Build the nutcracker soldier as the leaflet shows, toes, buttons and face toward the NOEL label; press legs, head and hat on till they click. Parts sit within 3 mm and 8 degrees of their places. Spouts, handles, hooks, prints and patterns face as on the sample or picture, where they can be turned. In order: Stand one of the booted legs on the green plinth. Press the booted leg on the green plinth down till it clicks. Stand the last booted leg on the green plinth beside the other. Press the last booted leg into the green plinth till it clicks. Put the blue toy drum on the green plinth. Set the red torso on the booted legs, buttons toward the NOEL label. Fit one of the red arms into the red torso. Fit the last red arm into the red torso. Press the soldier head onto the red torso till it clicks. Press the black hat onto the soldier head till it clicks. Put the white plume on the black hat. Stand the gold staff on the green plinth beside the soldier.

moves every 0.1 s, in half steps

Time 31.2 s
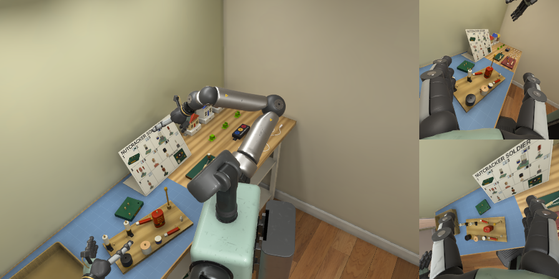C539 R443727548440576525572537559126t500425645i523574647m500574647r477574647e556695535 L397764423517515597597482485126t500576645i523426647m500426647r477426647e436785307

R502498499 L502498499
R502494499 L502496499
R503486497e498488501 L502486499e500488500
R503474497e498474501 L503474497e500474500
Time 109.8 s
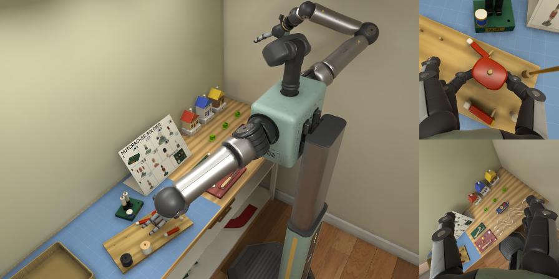C539 R568684666456576547590537524126t500425645i523574647m500574647r477574647e665651607 L425822499445578530549501587048t500534644i523411639m500468646r477410639e458708423

L493464503501498502500i500507504r500505503
L473452513500490500500i500507504
L451446523502484499500i500507503
L432438530500478500500r500502501
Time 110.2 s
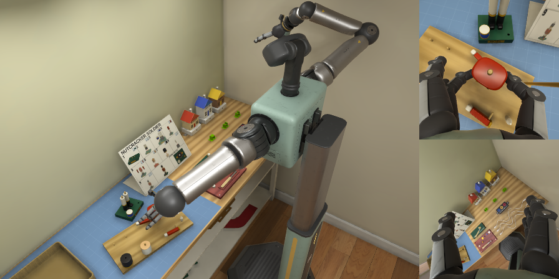C539 R568684666456576548590537524126t500425645i523574647m500574647r477574647e665651607 L419813502443577527543500590048t500534644i523420644m500468646r477415642e458704422

L425434533500476500500
L421432535500476500500e470484543
L421436535499474498500r500502501e463486552
L419440540500472500500e460492571
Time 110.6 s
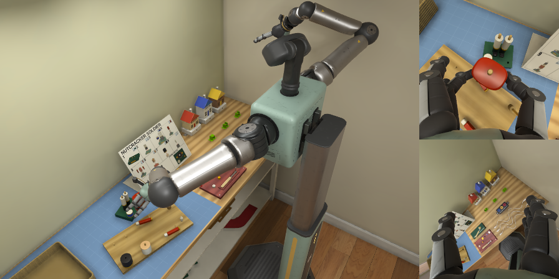C539 R568684666456576547590537524126t500425645i523574647m500574647r477574647e665651607 L401800509439578517526500596048t500534644i523423645m500468646r477417643e452701430

L419450544500470500500
L416462552498466501500
L419478555497464499500
L427488554499466498500
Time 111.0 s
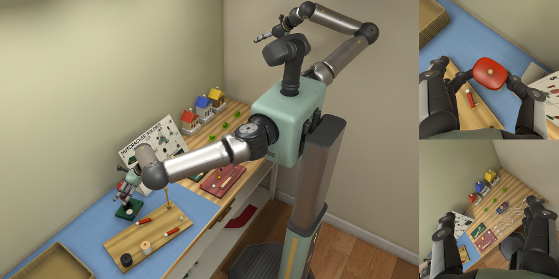C539 R568684666456576548590537524126t500425645i523574647m500574647r477574647e665651607 L383792520437578501503500600048t500534644i523423645m500468646r477418644e444702451

L440496544500472500500
L459498532499480503500
L475498519501486502500
L490498506500492500500
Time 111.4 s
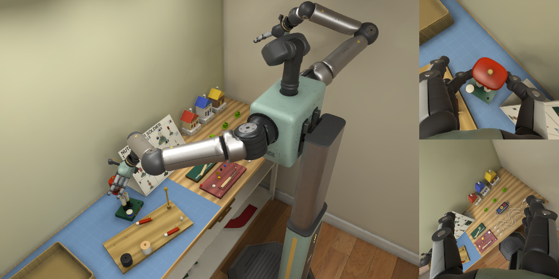C539 R568684667456576547590537524126t500425645i523574647m500574647r477574647e666652607 L372791528438578491486500599048t500534644i523423645m500468646r477418644e441705468

hold
hold
hold
hold
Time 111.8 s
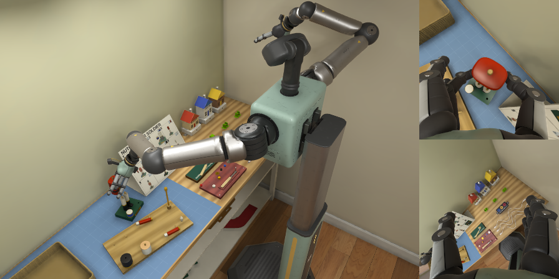C539 R568684666456576547590537524126t500425645i523574647m500574647r477574647e666652607 L372791528438578490485501599048t500534644i523423645m500468646r477418644e441705469

hold
L516500496
L528504490500502500500
L534506488
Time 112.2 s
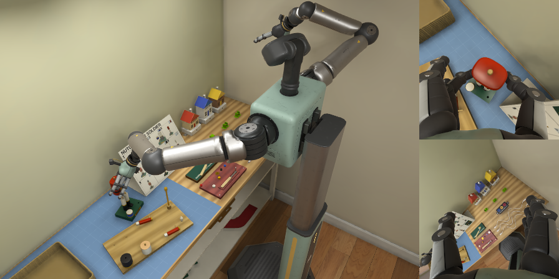C539 R568684666456576547590537524126t500425645i523574647m500574647r477574647e666652607 L375792527438578490486501599048t500534644i523423645m500468646r477418644e441705467

L535508490
L526510494
L511510495498502501500
L503510497
